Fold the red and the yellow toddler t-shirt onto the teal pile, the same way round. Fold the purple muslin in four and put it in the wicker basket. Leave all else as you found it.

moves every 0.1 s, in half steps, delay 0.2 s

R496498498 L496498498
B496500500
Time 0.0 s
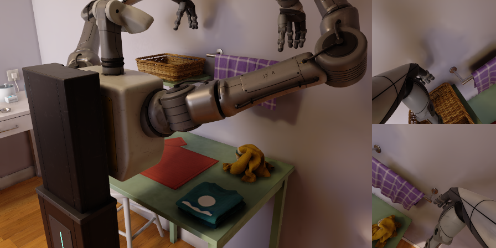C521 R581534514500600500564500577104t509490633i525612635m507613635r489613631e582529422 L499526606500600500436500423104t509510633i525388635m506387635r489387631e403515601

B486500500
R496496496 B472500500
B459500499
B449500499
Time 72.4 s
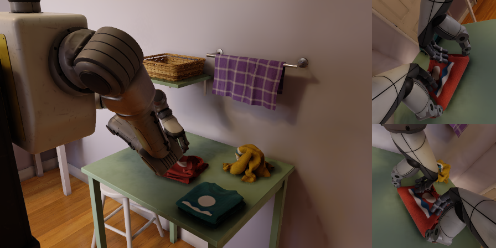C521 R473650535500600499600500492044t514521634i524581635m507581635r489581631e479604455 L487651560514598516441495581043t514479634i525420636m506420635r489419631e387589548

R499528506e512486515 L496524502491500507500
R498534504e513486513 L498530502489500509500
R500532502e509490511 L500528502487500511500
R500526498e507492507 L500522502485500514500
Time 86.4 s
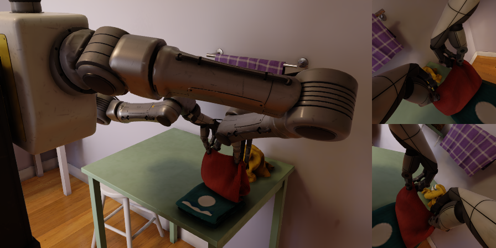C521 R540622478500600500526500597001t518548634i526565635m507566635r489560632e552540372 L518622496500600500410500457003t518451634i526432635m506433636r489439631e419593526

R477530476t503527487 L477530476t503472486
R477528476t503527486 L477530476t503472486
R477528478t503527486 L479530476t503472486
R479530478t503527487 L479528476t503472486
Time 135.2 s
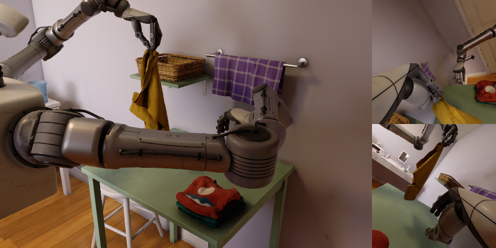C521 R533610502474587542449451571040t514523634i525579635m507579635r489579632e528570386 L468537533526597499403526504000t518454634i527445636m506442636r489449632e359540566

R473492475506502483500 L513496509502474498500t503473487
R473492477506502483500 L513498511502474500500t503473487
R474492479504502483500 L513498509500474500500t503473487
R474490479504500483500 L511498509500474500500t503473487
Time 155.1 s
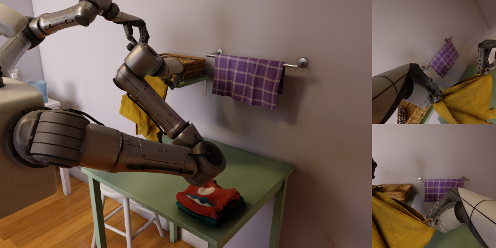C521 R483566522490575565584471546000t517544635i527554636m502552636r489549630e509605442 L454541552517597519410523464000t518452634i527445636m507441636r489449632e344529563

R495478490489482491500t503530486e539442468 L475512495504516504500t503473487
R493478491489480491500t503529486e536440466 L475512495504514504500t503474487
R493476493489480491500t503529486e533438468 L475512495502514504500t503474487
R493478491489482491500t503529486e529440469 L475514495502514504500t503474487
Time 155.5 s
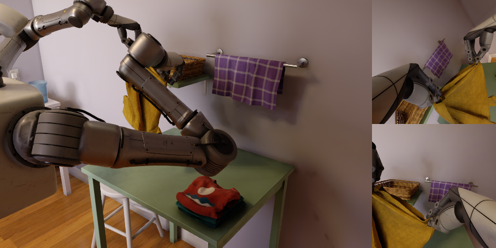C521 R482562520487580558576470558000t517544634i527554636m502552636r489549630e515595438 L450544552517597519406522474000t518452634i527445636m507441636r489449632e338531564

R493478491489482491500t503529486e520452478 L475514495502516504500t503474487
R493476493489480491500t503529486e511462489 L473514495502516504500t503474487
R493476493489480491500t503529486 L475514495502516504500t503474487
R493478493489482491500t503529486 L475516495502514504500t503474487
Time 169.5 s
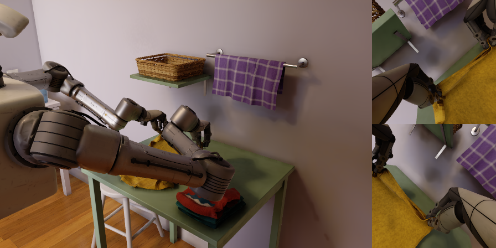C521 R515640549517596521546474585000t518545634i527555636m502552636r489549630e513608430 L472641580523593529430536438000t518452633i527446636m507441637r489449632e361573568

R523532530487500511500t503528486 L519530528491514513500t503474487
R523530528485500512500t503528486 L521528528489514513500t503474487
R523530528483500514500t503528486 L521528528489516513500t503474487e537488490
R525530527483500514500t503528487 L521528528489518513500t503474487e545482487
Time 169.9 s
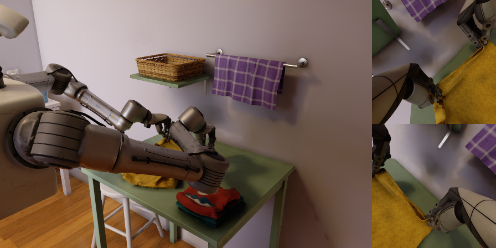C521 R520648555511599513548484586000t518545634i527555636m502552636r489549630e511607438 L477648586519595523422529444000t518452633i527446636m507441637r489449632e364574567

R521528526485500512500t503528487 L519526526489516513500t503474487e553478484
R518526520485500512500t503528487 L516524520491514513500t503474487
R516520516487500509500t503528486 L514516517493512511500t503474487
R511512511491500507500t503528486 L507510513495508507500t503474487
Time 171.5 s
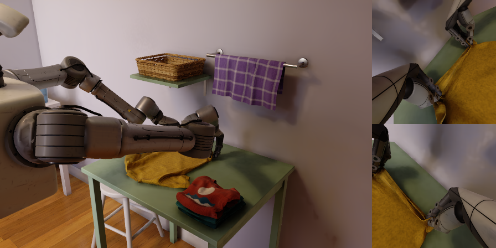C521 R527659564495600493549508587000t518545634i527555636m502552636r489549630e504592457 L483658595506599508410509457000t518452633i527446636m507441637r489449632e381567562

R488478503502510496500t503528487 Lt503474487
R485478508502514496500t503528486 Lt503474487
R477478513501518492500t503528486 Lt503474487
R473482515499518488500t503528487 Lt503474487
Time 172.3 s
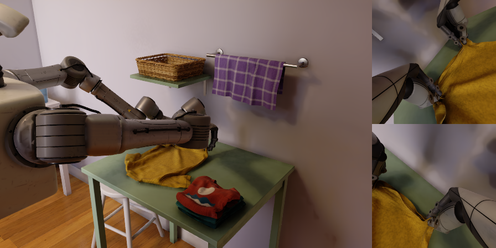C521 R521652569503600494565503576000t518545634i527555636m502552636r489549630e502588462 L483658595506599508410509457000t518452633i527446636m507441636r489449632e381567562

R471502515497516494500t503528486 Lt503474487
R471508515498516496500t503528486 Lt503474487
R475512515498516498500t503528487 Lt503474487
R477516513498514498500t503528487m503491495e446500538 Lt503474487
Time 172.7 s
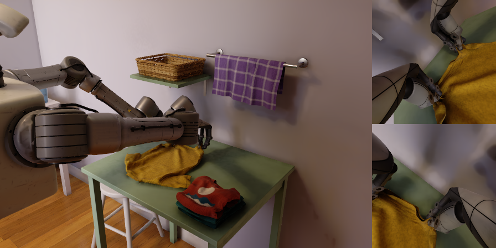C521 R515652573507599491574501567000t518545634i527555636m502552636r489549630e494588469 L483658595506599508410509457000t518452633i527446636m507441636r489449632e381567562

R481514510500510498500t503528487 Lt503474487
R485510508500508496500t503528486r500502501 Lt503474487
R486510504500506498500t503528486 Lt503474487
R492506501500504500500t503528486 Lt503474487
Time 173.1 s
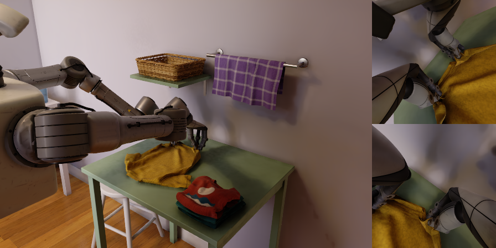C521 R511656576508599489580500560000t518546634i527555636m505552636r489551631e485589476 L483658595506599508410509457000t518452633i527446636m507441636r489449632e381567562

R496502498500502500500t503528486 Lt503474487
Rt503528486 Lt503474487
Rt503528486 Lt503474487
Rt503528486 Lt503474487
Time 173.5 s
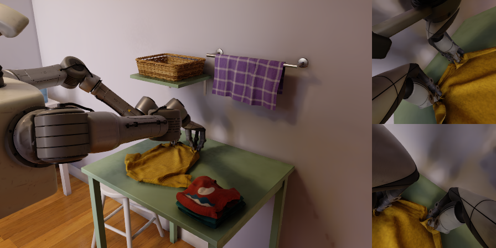C521 R509657577508599488581500558000t518546634i527555636m505553636r489551631e480590479 L483658595506599508410509457000t518452633i527446636m507441636r489449632e381567562

R501498494t503528486 Lt503474487
R507498491502496502500t503528486 Lt503474487
R513496487504488504500t503528486 Lt503474487
R518496480507480505500t503528486 Lt503474487
R524494477507476507500t503528486 Lt503474487
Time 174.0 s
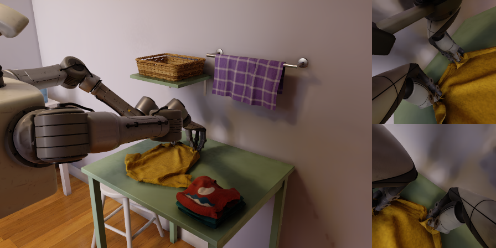C521 R510657577508599489580500560000t518546634i527555636m505553636r489551631e481590478 L483658595506599508410509457000t518452633i527446636m507441636r489449632e381567562

R528494477507474507500t503528486 Lt503474487
R526496477507474509500t503528486 Lt503474487
R524496477509474509500t503528486 Lt503474487
R526498477507474507500t503528486e536496464 Lt503474487
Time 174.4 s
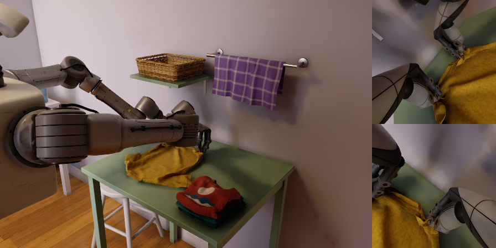C521 R515657573505600495568501573000t518546634i527555636m505553636r489551631e494590469 L483658595506599508410509457000t518452633i527446636m507441636r489449632e381567562

R526500479503474508500t503528486 Lt503474487
R524498483499474508500t503528486 Lt503474487
R520498484497472506500t503528486 Lt503474487
R520500484497472506500t503528487 Lt503474487
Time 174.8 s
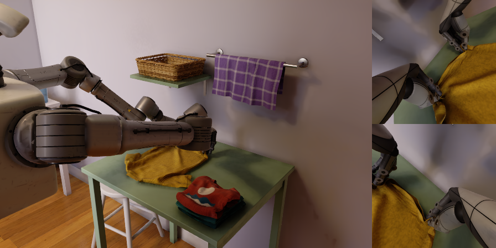C521 R521657569499600499553502585000t518546634i527555636m505553636r489551631e503589460 L483658595506599508410509457000t518452633i527446636m507441636r489449632e381567562

R520502484497474506500t503528487 Lt503474487
R520504482496474504500t503528487 Lt503474487
R516502484496476504500t503528487 Lt503474487
R515502486496480504500t503528487 Lt503474487
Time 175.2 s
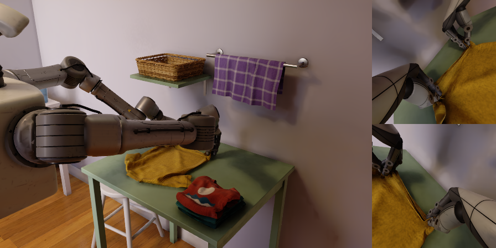C521 R525658566495600495534506594000t518546634i527555636m505553636r489551631e505587458 L483658595506599508410509457000t518452633i527446636m507441636r489449632e381567562

R511502489496486502500t503528487 Lt503474487
R505502489498490502500t503528486 L498498498t503474487
Rt503528486 Lt503474487
R499498494500498500500t503528486 Lt503474487
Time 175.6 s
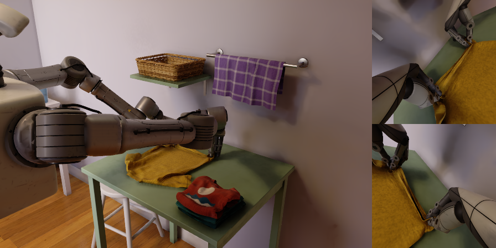C521 R528659564494600493522509597000t518546634i527555636m505554637r489551631e504587459 L484658595506599508410509457000t518452633i527445636m507441637r489449632e381567562

R500496496t503528486 Lt503474487
Rt503528486 Lt503474487
Rt503528486 Lt503474487
R495498492t503528486 L493498495t503474487 B501500500
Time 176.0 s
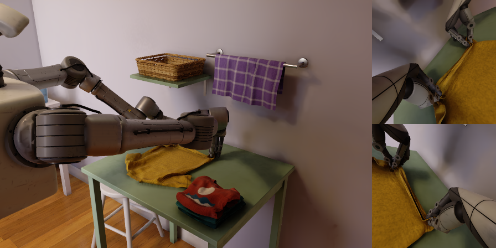C521 R528659564493599492520509598000t518546634i527555636m505554637r489551631e504587459 L484658595506599508410509457000t518452633i527445636m507441637r489449632e381567562

R493498489t503528486 L491498491t503474487 B504500500
R490498485t503528486 L489498489t503474487 B507500500
R490498483t503528486 L488500485t503474487 B509500500
R488498481t503528486 L486502481t503474487 B510500500
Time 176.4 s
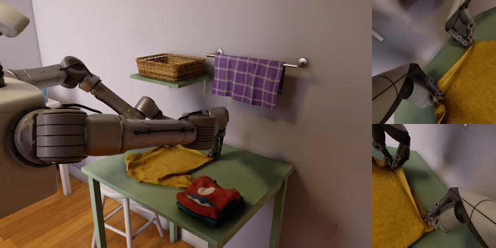C521 R528659564493599492520509598000t518546634i527555636m505554637r489551631e505587459 L483657594506599508410509457000t518452633i527445636m507441637r489449632e381567563

R483498478t503528486e514494484 L481500478t503474487 B512500500
R481498474t503528486e516494482 L479498476t503474487 B514500500
R479498472t503528486 L477498476t503474487 B515500500
R479498472t503528486 L477500476t503474487 B515500500
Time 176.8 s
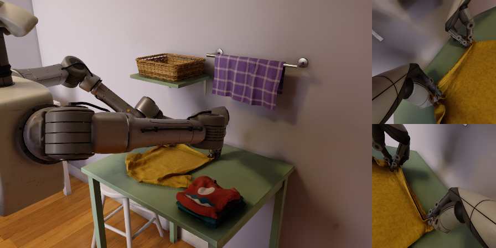C521 R528659564493599492520509598000t518546634i527555636m505554637r489551631e512586457 L483658594506599508410509457000t518452633i527445636m507441637r489449632e380567568

R479498472t503528486 L479500474t503474487 B516500500
R479498472t503528486 L479500474t503474487 B516500500
R481498474t503528486 L479498476t503474487 B515500500
R481498476t503528486 L481498478t503474487 B513500500
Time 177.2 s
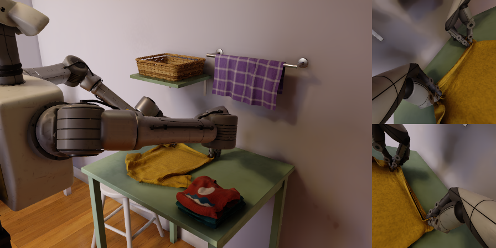C521 R528659564493599492520509598000t518546634i527555636m505554637r489551631e521586456 L483658595506599508410509457000t518452633i527445636m507441637r489449632e379568575

R481498478t503528486 L482498480t503474487 B512500500
R484498480t503528486 L484498484t503474487e496496500 B510500500
R490498485t503528486 L489498487t503474487 B508500500
R493498489t503528486 L491498489500502500500t503474487 B506500500
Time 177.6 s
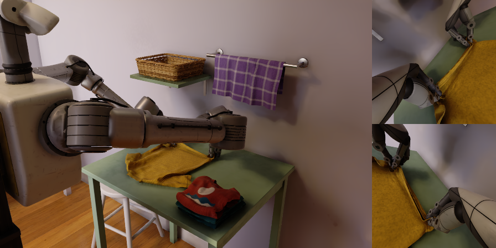C521 R528659564493599492520509598000t518546634i527555636m505554637r489551631e527586456 L483658595506599508410509457000t518452633i527445636m507441637r489449632e378568580

Rt503528486 Lt503474487 B504500500
R496498496t503528486 L496498498500500500500t503474487
R498498496t503528486 Lt503474487
Rt503528486 L498498498t503474487
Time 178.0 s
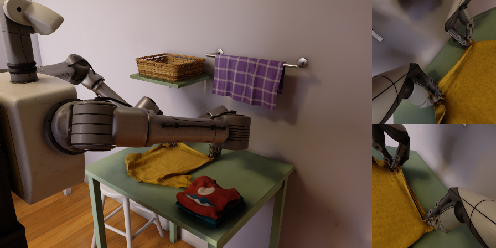C521 R529659564493599492520509598000t518546634i527555636m505554637r489551631e530586456 L484658595507599508410509458000t518452633i527445636m507441637r489449632e379568583

Rt503528486 Lt503474487
Rt503528486 Lt503474487
Rt503528486 Lt503474487
Rt503528486 Lt503474487
Rt503528486 Lt503474487
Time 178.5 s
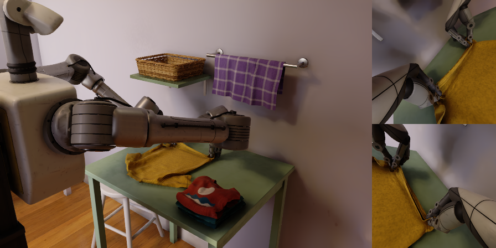C521 R528659564493599492520509598000t518546634i527555636m505554637r489551631e530586456 L484658595507599508410509458000t518452633i527445636m507441637r489449632e379568583

Rt503528486 Lt503474487
Rt503528486 Lt503474487
Rt503528486 L500498498500498500500t503474487
Rt503528486 L500496498500492500500t503474487
Rt503528486 L500494498500484498500t503474487
Rt503528486 L500494498500478498500t503474487
R498498498t503528486 L500494496498472498500t503474487
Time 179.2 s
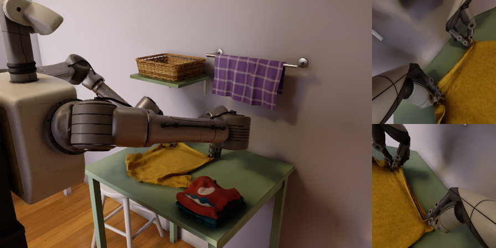C521 R528659564493599492520509598000t518546634i527555636m505554637r489551631e530586456 L484658595506599508411509455000t518452633i527445636m507441637r489449632e379568583

Rt503528486 L502492496498470498500t503474487
Rt503528486 L504492498500470498500t503474487
Rt503528486 L502494498500470498500t503474487e523508493
Rt503528486 L502494496500470498500t503474487
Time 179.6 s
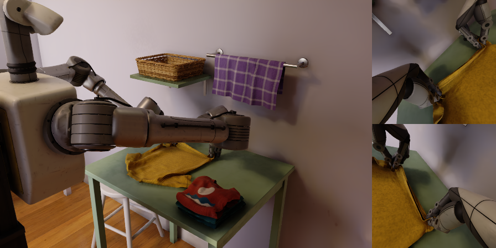C521 R528659564493599492520509598000t518546634i527555636m505554637r489551631e530586456 L484657594507599508421510439000t518452633i527446636m507441637r489449632e380570583

Rt503528486 L502494498500470498500t503474487
Rt503528486 L502496498498470498500t503474487
Rt503528486 L502496498498470498500t503474487
Rt503528486 L502496496500470498500t503474487e529504489
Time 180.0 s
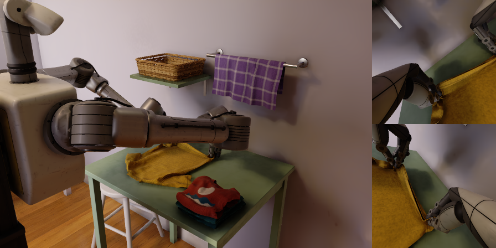C521 R528659564493599492520509598000t518546634i527555636m505554637r489551631e530586456 L485656594507599508437511423000t518452633i527446636m507441637r489449632e384571581

Rt503528486 L502496496500470498500t503474487
Rt503528486 L502496498500470498500t503474487
Rt503528486 L502500498498470498500t503474487
Rt503528486 L502498500498470498500t503474487
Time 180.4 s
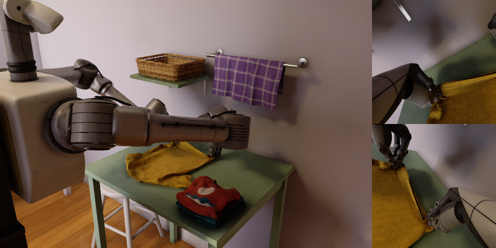C521 R528659564493599492520509598000t518546634i527555636m505554637r489551631e530586456 L485655594507599508453510412000t518452633i527446636m507441637r489449632e389572580

Rt503528486 L504498498500470498500t503474487
Rt503528486 L502498498500470500500t503474487
Rt503528486 L504500496498470500500t503474487e536508482
Rt503528486 L504500498498470498500t503474487
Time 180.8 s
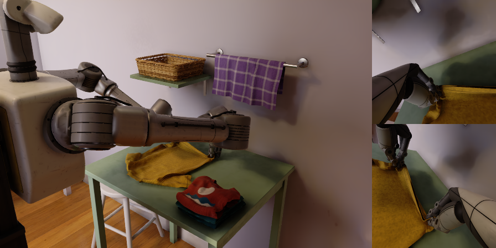C521 R528659564493599492520509598000t518546634i527555636m505554637r489551631e530586456 L486655594507599508477509403000t518452633i527446636m507441637r489449632e394575577

Rt503528486 L504500498498470498500t503474487
Rt503528486 L502500498498470498500t503474487
Rt503528486 L502500498500470498500t503474487
Rt503528486 L504502498500470500500t503474487
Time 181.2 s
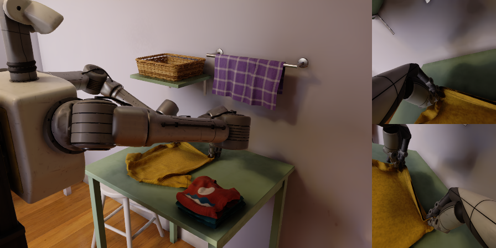C521 R528659564493599492520509598000t518546634i527555636m505554637r489551631e530586456 L487656593506600507499507400000t518452633i527446636m507441637r489449632e400577574

Rt503528486 L504502498498470498500t503474487
Rt503528486 L504502498498472498500t503474487e532512478
Rt503528486 L502502498500476498500t503474487
Rt503528486 L502500500500480500500t503474487
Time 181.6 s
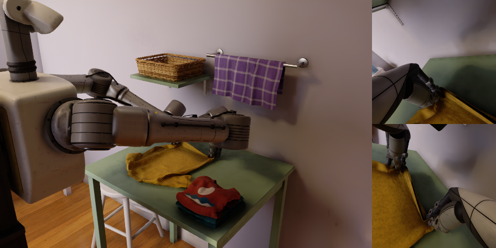C521 R528659564493599492520509598000t518546634i527555636m505554637r489551631e530586456 L489657593506600507521506402000t518452633i527446636m507441637r489449632e406580570

Rt503528486 L500500498498484500500t503474487
Rt503528486 L498500498500490500500t503474487
Rt503528486 Lt503474487
Rt503528486 L498498498500498500500t503474487
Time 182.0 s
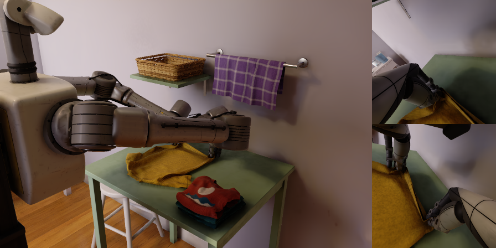C521 R528659564493599492520509598000t518546634i527555636m505554637r489551631e530586456 L489657593505600507535505406000t518452633i527446636m507441637r489449632e410582567

Rt503528486 Lt503474487
Rt503528486 Lt503474487
Rt503528486 Lt503474487
Rt503528486 L498498500t503474487
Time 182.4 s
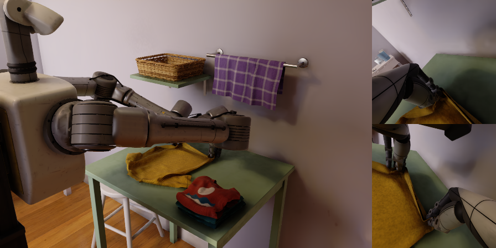C521 R528659564493599492520509598000t518546634i527555636m505554637r489551631e530586456 L489657593505600507538504408000t518452633i527446636m507441637r489449632e411582567

Rt503528486 L498498500500500498500t502477489i494516493m499511495r500498500
Rt503528486 L500498498t500494496i497504498m499500498r500489501
Rt503528486 Lt497516501i499485500m500486499r500478501
Rt503528486 Lt497518501i501480500m500479500r500476500
Rt503528486 L500500498t496523501i501482499m500483499
Rt503528486 Li500487499m500493499r500492499
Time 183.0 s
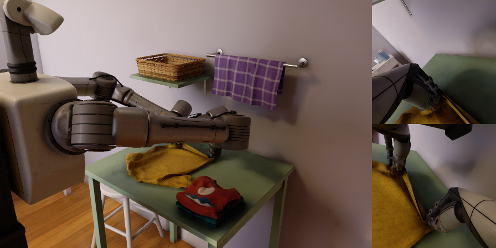C521 R528659564493599492520509598000t518546634i527555636m505554637r489551631e530586456 L490657593506600507538504408000t518454633i525443636m506437635r489437632e410582567

Rt503528486 L500498496i499494500
Rt503528486 L500498496i499497500
Rt503528486
Rt503528486 L500498498
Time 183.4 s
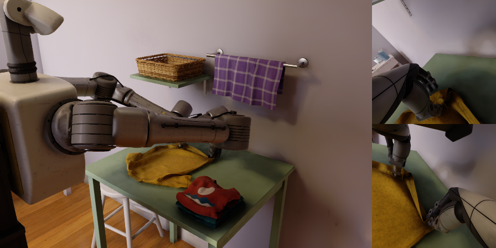C521 R528659564493599492520509598000t518546634i527555636m505554637r489551631e530586456 L490658593506600507538504408039t514476634i525422635m507421635r489421631e411583567

Rt503528486 L500498498
Rt503528486
Rt503528486
Rt503528486 L498498498
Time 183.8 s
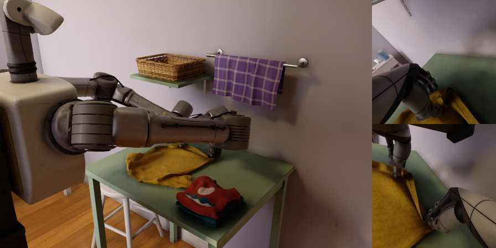C521 R528659564493599492520509598000t518546634i527555636m505554637r489551631e530586456 L490658592506600507538504408039t514477634i525421635m507421635r489421631e411583566

Rt503528486
Rt503528486
Rt503528486
Rt503528486 L498492496502502500500
Rt503528486 L495478492508506495500
Rt503528486 L493466491509514493500e482476518
Rt503528486 L489462487510522495500
Rt503528486 L482466486508528499500
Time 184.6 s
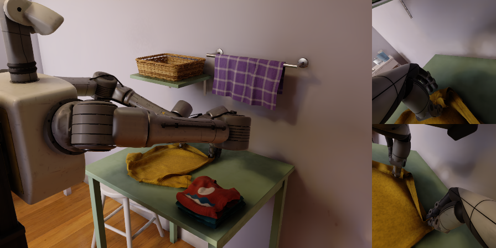C521 R528659564493599492520509598000t518546634i527555636m505554637r489551631e530586456 L491657592506599508537505407040t514477634i525421635m507421635r489421631e410582567

Rt503528486 L481476488504534502500
Rt503528486 L477484490502536504500
Rt503528486 L471486491503536506500
Rt503528486 L467486490503536506500e456476523
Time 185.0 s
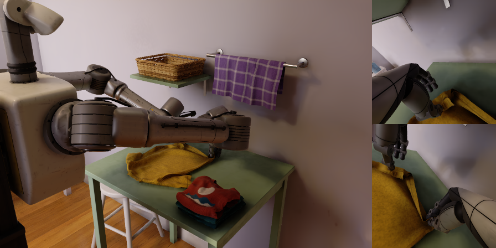C521 R528659564493599492520509598000t518546634i527555636m505554637r489551631e530586456 L488649589511599513517511402040t514477634i525421635m507421635r489421631e403576573

Rt503528486 L462486488503536506500e450474524
Rt503528486 L460486486500536504500e448478524
Rt503528486 L458488486501536506500e444478520
Rt503528486 L458482486503536506500
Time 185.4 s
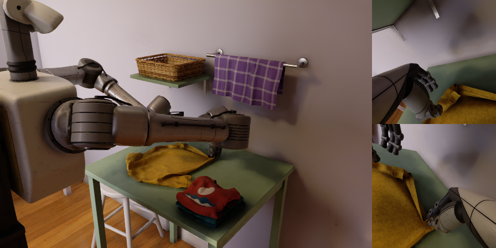C521 R528659564493599492520509598000t518546634i527555636m505554637r489551631e530586456 L481646587510599513490514401040t514477634i525421635m507421635r489421631e392570578

Rt503528486 L456484485503536506500
Rt503528486 L458490485501536506500
Rt503528486 L460488486500536504500
Rt503528486 L462488486500536504500
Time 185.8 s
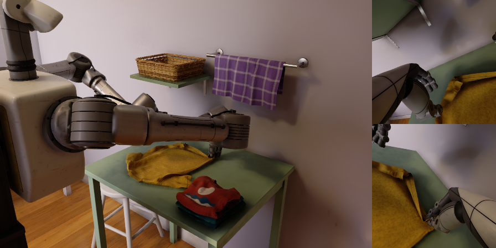C521 R528659564493599492520509598000t518546634i527555636m505554637r489551631e530586456 L472644584509599512464515408040t514477634i525421635m507421635r489421631e380565583

Rt503528486 L462488486499536506500e448474506
Rt503528486 L462488486497536506500e448470504
Rt503528486 L462488488496536504500e444476502
Rt503528486 L462488488496536504500
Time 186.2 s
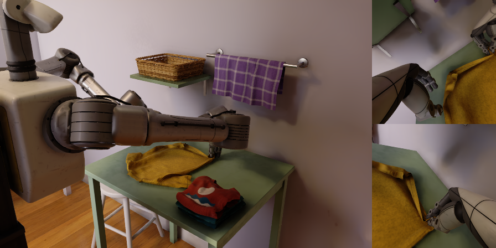C521 R528659564493599492520509598000t518546634i527555636m505554637r489551631e530586456 L464642581508599510440513421040t514477634i525421635m507421635r489421631e367561585

Rt503528486 L462488486496536504500
Rt503528486 L462488486497536506500
Rt503528486 L462490486497536506500
Rt503528486 L464490486496536504500
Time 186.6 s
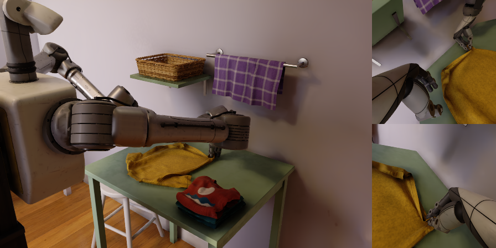C521 R528659564493599492520509598000t518546634i527555636m505554637r489551631e530586456 L456640578507600506420510440040t514477634i525421635m507421635r489421631e354555585

Rt503528486 L464490486496536504500
Rt503528486 L466492486497536506500e479460490
Rt503528486 L468494485497536506500
Rt503528486 L470494485497536506500
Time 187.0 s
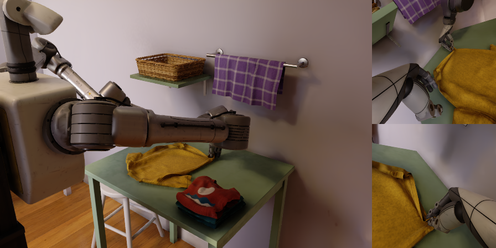C521 R528659564493599492520509598000t518546634i527555636m505554637r489551631e530586456 L450638576505600503408506461040t514477634i525421635m507421635r489421631e344550584

Rt503528486 L472496485496536504500
Rt503528486 L474498485498536504500
Rt503528486 L474498485498536502500
Rt503528486 L474498485500536502500
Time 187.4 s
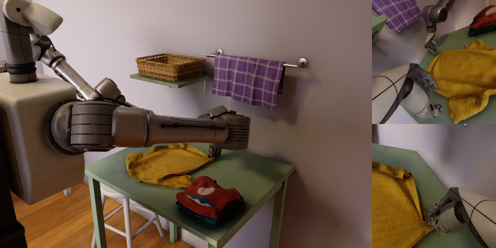C521 R528659564493599492520509598000t518546634i527555636m505554637r489551631e530586456 L442637573501600500400501490040t514477634i525421635m507421635r489421631e341541581

Rt503528486 L474500485500536502500
Rt503528486 L476500485500536500500
Rt503528486 L480498486500534500500
Rt503528486 L484496486500534500500e536474494
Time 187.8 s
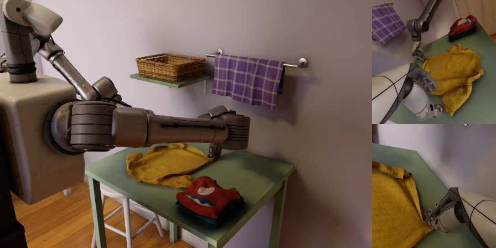C521 R528659564493599492520509598000t518546634i527555636m505554637r489551631e530586456 L436637570500600500402500518040t514477634i525421635m507421635r489421631e343532579

Rt503528486 L483500488500534502500e515504504
Rt503528486 L472510487498532504500e507514507
Rt503528486 L479508488498528502500e509512505
Rt503528486 L489502489498526502500e509516507
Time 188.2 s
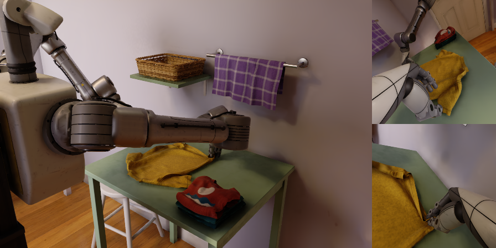C521 R528659564493599492520509598000t518546634i527555636m505554637r489551631e530586456 L434636568502600501408501539040t514477634i525421635m507421635r489420631e347527578

Rt503528486 L493500491498520502500
Rt503528486 L493502495500514500500
Rt503528486 L498500496500508500500
Rt503528486
